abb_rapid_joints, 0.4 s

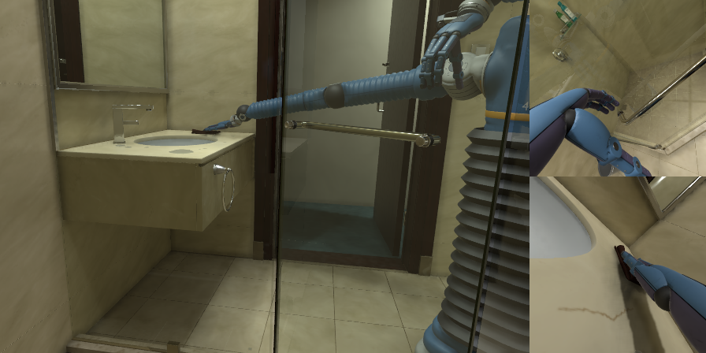R joints 39 82 -43 28 70 -26 34, 398 -1330 729, 10 -30 -95, 29 -90 31, 31, tips 62 120 84, 27 161 110, 4 173 116, -19 163 112. L joints 117 27 -86 128 74 -96 100, 534 -45 1017, 0 0 -100, -100 0 0, 116, tips 15 27 139, 23 -111 142, 6 -111 142, -10 -112 137. Torso joints 236. Camera 1355 408 976, -57 -79 -21, -81 58 2
T_ROB_R: MoveAbsJ [38.5,82.3,-42.7,28.5,70.1,-26.1,33.5], vmax, fine, tool0;
T_ROB_R: g_MoveTo 31.5;
T_ROB_R: Set_thumb [61.8,120.4,83.8];
T_ROB_R: Set_index [26.8,160.8,110.4];
T_ROB_R: Set_middle [4.4,172.9,116.5];
T_ROB_R: Set_ring [-18.5,163.1,112.0];
T_ROB_L: MoveAbsJ [117.4,27.2,-86.3,128.2,74.5,-96.1,99.8], vmax, fine, tool0;
T_ROB_L: g_MoveTo 116.2;
T_ROB_L: Set_thumb [15.2,26.8,138.8];
T_ROB_L: Set_index [23.0,-110.8,142.2];
T_ROB_L: Set_middle [6.0,-110.9,142.1];
T_ROB_L: Set_ring [-10.5,-111.6,137.4];
Set_torso [236.1];

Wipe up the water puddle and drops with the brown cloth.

T_ROB_R: MoveAbsJ [39.0,81.9,-42.5,27.9,70.3,-26.4,32.5], vmax, fine, tool0;
T_ROB_R: g_MoveTo 30.6;
T_ROB_R: Set_thumb [62.8,120.2,84.0];
T_ROB_R: Set_index [27.0,160.3,110.8];
T_ROB_R: Set_middle [3.4,170.9,119.5];
T_ROB_R: Set_ring [-18.6,163.1,112.0];
